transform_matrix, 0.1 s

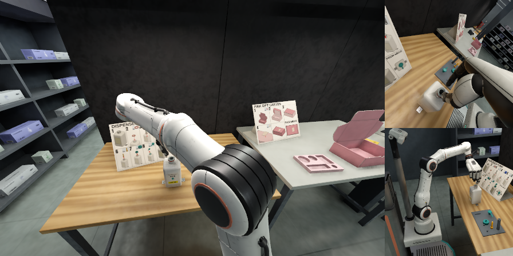R 548 176 962, 1 0 -100, 24 -97 0, 11, tips 21 44 176, 21 90 179, 9 62 102, -14 58 91, -30 55 83. Base. Camera 31 144 1374, 87 -13 -48, -14 -99 0
matrix: 0.970 0.245 0.009 0.548 0.245 -0.970 0.001 0.176 0.009 0.002 -1.000 0.962; gripper: 0.011; thumb: 0.021 0.044 0.176; index: 0.021 0.090 0.179; middle: 0.009 0.062 0.102; ring: -0.014 0.058 0.091; little: -0.030 0.055 0.083
base: 0.000 0.000 0.000

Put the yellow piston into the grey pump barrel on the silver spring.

matrix: 0.970 0.245 0.007 0.548 0.245 -0.970 0.000 0.177 0.007 0.002 -1.000 0.971; gripper: 0.012; thumb: 0.021 0.043 0.176; index: 0.021 0.089 0.178; middle: 0.009 0.062 0.105; ring: -0.014 0.058 0.092; little: -0.030 0.055 0.084
